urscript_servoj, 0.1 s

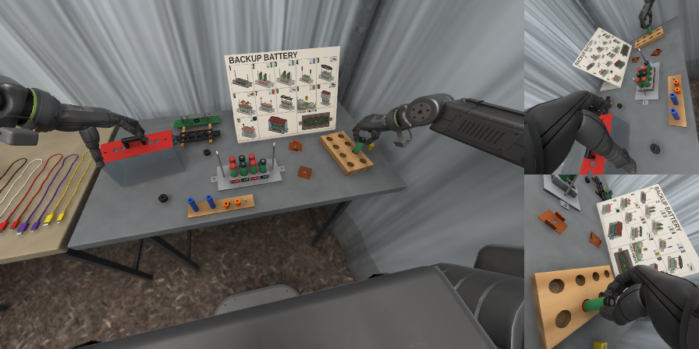R joints 113 82 -123 97 97 -40 -32, 520 -440 87, 15 -20 -97, 79 61 0, 14, tips 13 26 104, 20 52 105, 6 54 105, -8 33 52, -17 33 47. L joints 134 70 -121 118 107 -56 0, 461 229 227, 0 0 -100, -71 70 0, 81, tips 13 10 103, 18 -89 104, 3 -90 105, -11 -90 102, -24 -88 86. Torso joints 625. Base. Camera 126 -15 507, 59 -12 -80, -19 -98 0
servoj([1.9734, 1.4376, -2.1524, 1.6908, 1.6969, -0.6998, -0.5625]) # right
rq_move(209) # right
set_thumb([0.013, 0.026, 0.104]) # right
set_index([0.020, 0.052, 0.105]) # right
set_middle([0.006, 0.054, 0.105]) # right
set_ring([-0.008, 0.033, 0.052]) # right
set_little([-0.017, 0.033, 0.047]) # right
servoj([2.3328, 1.2276, -2.1149, 2.0650, 1.8686, -0.9708, -0.0055]) # left
rq_move(0) # left
set_thumb([0.013, 0.010, 0.103]) # left
set_index([0.018, -0.089, 0.104]) # left
set_middle([0.003, -0.090, 0.105]) # left
set_ring([-0.011, -0.090, 0.102]) # left
set_little([-0.024, -0.088, 0.086]) # left
set_torso([0.625])
set_base([0.000, 0.000, 0.0000])

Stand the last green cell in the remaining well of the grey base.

servoj([2.0343, 1.4498, -2.0930, 1.7025, 1.6989, -0.8173, -0.5452]) # right
rq_move(253) # right
set_thumb([0.013, 0.039, 0.100]) # right
set_index([0.019, 0.048, 0.103]) # right
set_middle([0.005, 0.046, 0.102]) # right
set_ring([-0.008, 0.033, 0.050]) # right
set_little([-0.017, 0.033, 0.045]) # right
set_base([0.000, 0.000, -0.0001])
